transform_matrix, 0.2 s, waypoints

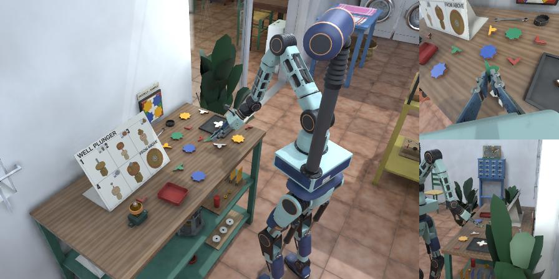R 497 191 80, 35 63 -70, 88 -48 0, 9. Base. Camera -627 1073 1153, 64 -48 -61, -60 -80 0
matrix: 0.339 0.875 0.345 0.497 0.608 -0.484 0.629 0.191 0.717 -0.003 -0.697 0.080; gripper: 0.009
base: 0.000 0.000 0.000

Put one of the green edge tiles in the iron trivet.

matrix: 0.430 0.789 0.439 0.516 0.548 -0.615 0.567 0.175 0.717 -0.003 -0.697 0.081; gripper: 0.000
